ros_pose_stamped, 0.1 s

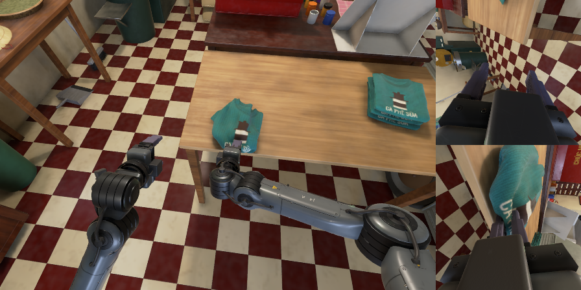R 622 -4 808, 88 -15 -46, 47 3 88, 16. L 505 228 915, 80 1 -60, -60 -1 -80, 70. Base. Head 8 58. Camera 228 10 1435, 53 7 -85, 14 -99 0
right_pose: {position: {x: 0.6218, y: -0.0040, z: 0.8084}, orientation: {x: 0.621, y: 0.586, z: 0.314, w: 0.414}}
right_gripper: {position: 0.0156}
left_pose: {position: {x: 0.5046, y: 0.2283, z: 0.9155}, orientation: {x: -0.637, y: 0.629, z: -0.314, w: 0.317}}
left_gripper: {position: 0.0701}
base: {forward: 0.0000, left: 0.0000, turn_left: 0.000}
head: {pan: 0.139, tilt: 1.011}

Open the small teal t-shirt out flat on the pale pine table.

right_pose: {position: {x: 0.6222, y: -0.0048, z: 0.8122}, orientation: {x: 0.621, y: 0.586, z: 0.314, w: 0.414}}
right_gripper: {position: 0.0265}
left_pose: {position: {x: 0.5144, y: 0.2228, z: 0.9206}, orientation: {x: -0.640, y: 0.633, z: -0.305, w: 0.310}}
base: {forward: 0.0001, left: 0.0000, turn_left: 0.000}
head: {pan: 0.137, tilt: 1.011}
